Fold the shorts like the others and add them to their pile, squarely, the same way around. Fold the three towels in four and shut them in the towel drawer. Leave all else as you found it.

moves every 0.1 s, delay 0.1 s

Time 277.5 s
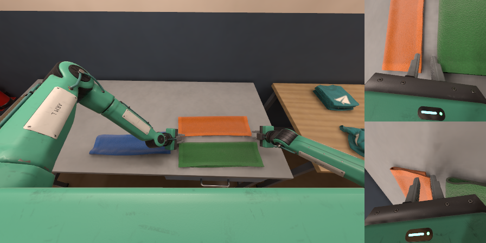C555 R608680355486581557500558418024e655594250 L503680349562566542493558419023e415568333 E500554

hold
B497499500
B497498500
B496498500
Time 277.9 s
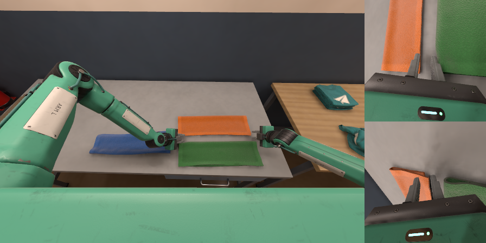C555 R608680355486581557500558418024e655594250 L503680349562566542493558419023e416568333 E500554

B496498500
B496498500
B496498500
B496498500
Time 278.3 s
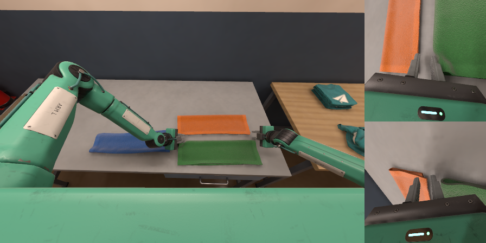C555 R608680355486581557500558418024e655594250 L503680349562566542493558419023e415568333 E500554

B496498500
B496498500
B495497500
B495497500
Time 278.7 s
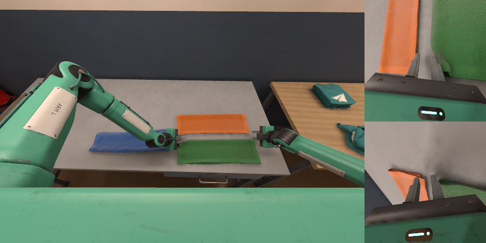C555 R608680355486581557500558418024e655594250 L503680349562566542493558419023e415568333 E500554

B495498500
B495498500
B495497500
B495497500
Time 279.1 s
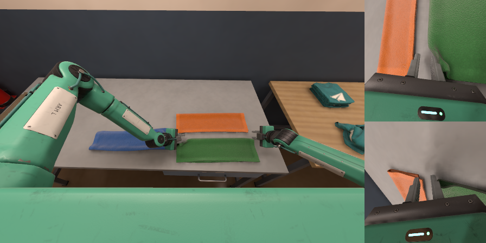C555 R608680355486581557500558418024e655594250 L503680349562566542493558419023e415568333 E500554

B495498500
B495498500
B495497500
B495497500
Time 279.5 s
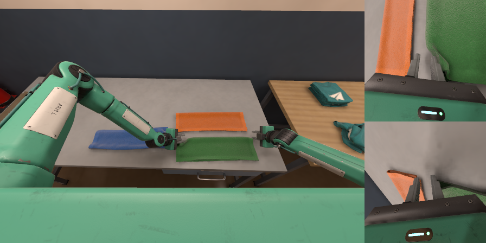C555 R608680355486581557500558418024e654594250 L503680349562566542493558419023e415568333 E500554

B496498500
B496498500
B496498500
B495498500
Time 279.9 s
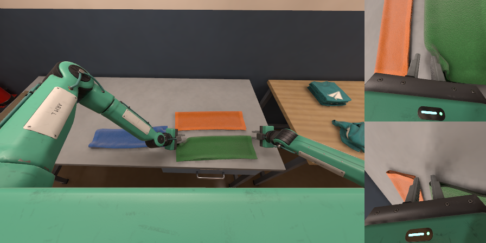C555 R608680355486581557500558418024e655594250 L503680349562566542493558419023e415568333 E500554

B496498500
B496498500
B496498500
B497498500
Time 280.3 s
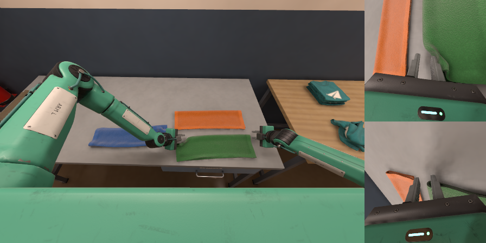C555 R608680355486581557500558418024e655594250 L503680349562566542493558419023e415568333 E500554

B497498500
B497499500
B497499500
hold
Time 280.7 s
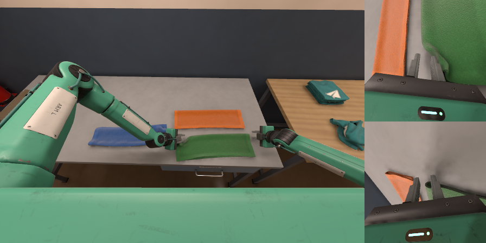C555 R608680355486581557500558418024e654594250 L503680349562566542493558419023e415568333 E500554

B498499500
hold
B499499500
B499499500
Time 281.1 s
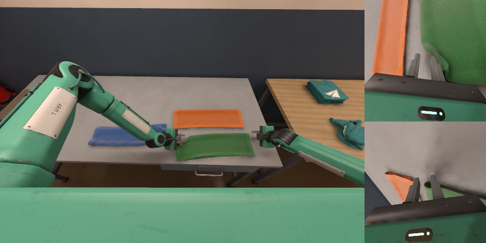C555 R608680355486581557500558418024e655594250 L503680349562566542493558419023e415568333 E500554

hold
hold
B496498500
B486493500
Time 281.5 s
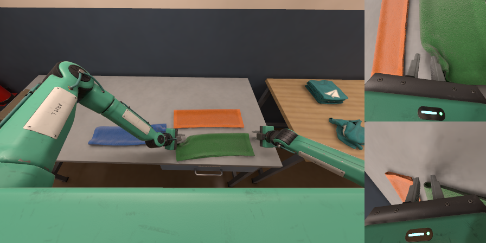C555 R608680355486581557500558418024e655594250 L503680349562566542493558419023e415568333 E500554

B473487499
R501497495500500500500 B462481499
B454476499
B448473500
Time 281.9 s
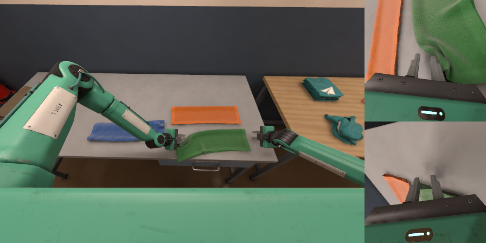C555 R608680354486581557500557418024e657593246 L503680348562566542493558419023e417568330 E500554

B445473500
B446473499
B450475499
B457478500
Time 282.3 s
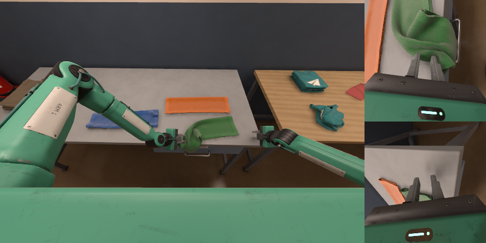C555 R608680355486581557500557418024e654593251 L503680349562566542493558419023e415568333 E500554

B467483500
B479489499
R498500502 B491496499
hold
